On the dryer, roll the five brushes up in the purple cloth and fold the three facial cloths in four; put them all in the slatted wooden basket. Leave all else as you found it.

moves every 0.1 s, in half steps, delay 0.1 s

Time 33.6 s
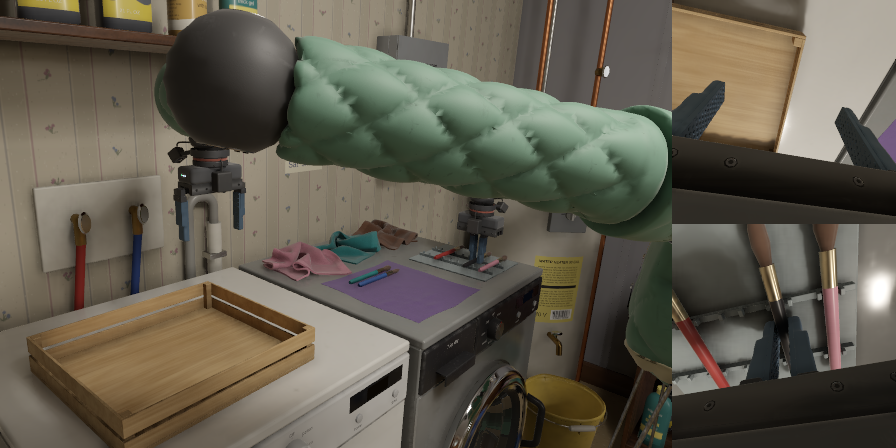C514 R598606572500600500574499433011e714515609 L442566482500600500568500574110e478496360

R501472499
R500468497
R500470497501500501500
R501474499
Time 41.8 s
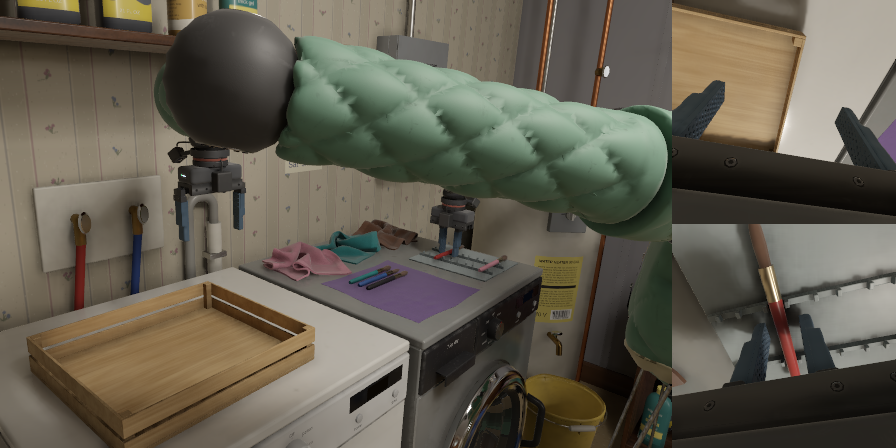C514 R583607587500600500573500432031e702516610 L442566482500600500568500574110e478496360

R501496499500498500497
hold
R501496499500500500497
hold
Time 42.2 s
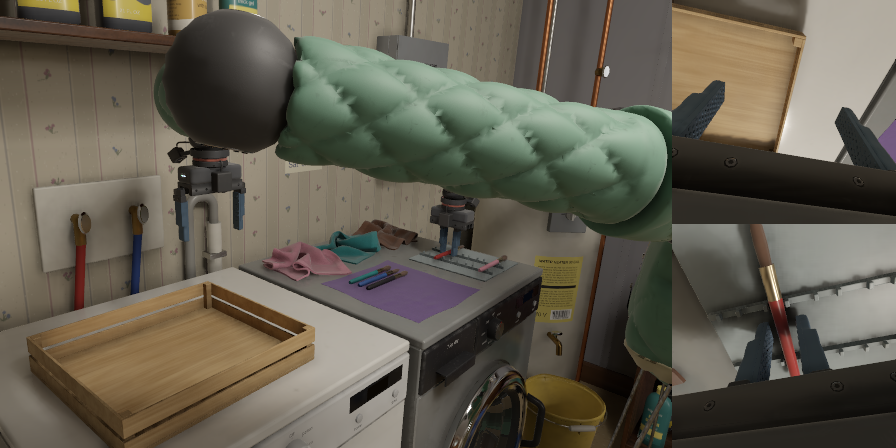C514 R583606587500600500574500433022e702515610 L442566482500600500568500574110e478496360

R501496499500500500497
R503498500
R503498500500500500497
hold
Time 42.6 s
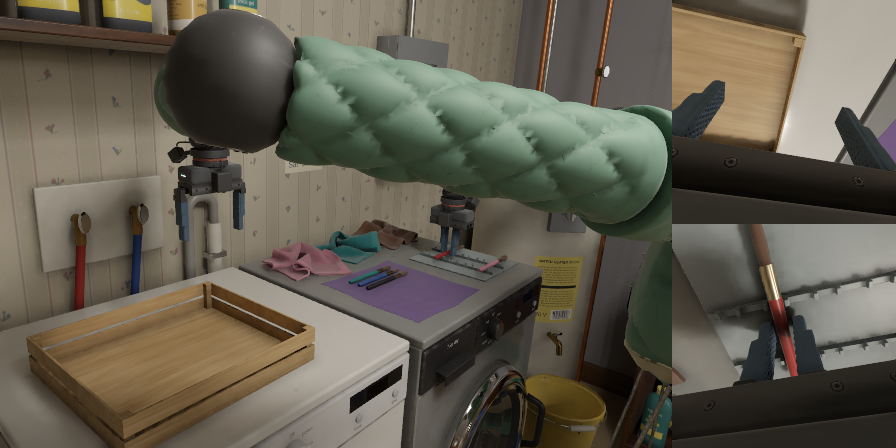C514 R583606586500600500574500432016e702515610 L442566482500600500568500574110e478496360

R501498499500500500497
hold
R501496499500500500497
R503496500
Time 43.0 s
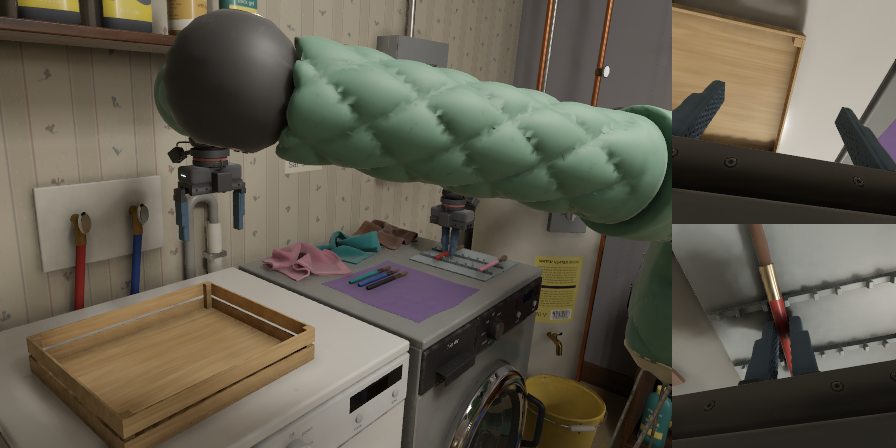C514 R582606586500600500574500432011e702515610 L442566482500600500568500574110e478496360

R501494501501500501497
R503486500
R501474499e489488500
R501468499
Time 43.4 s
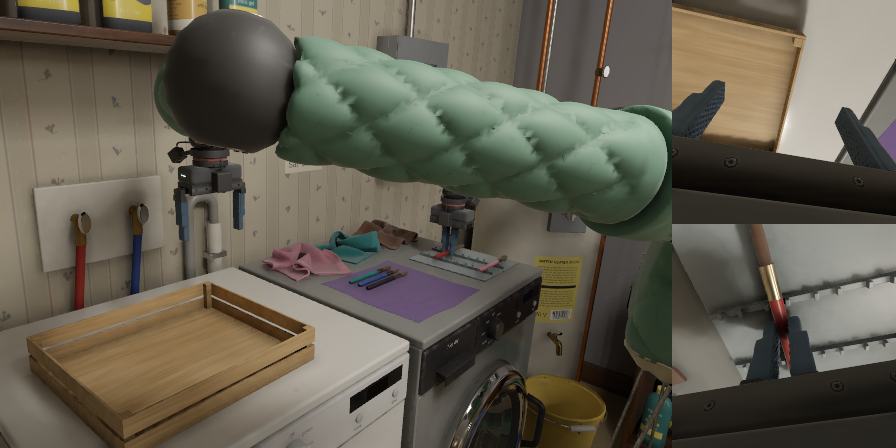C514 R583605587500600500574500432011e703514610 L442566482500600500568500574110e478496360

R500468497
R500474497
R498478496
R491484486
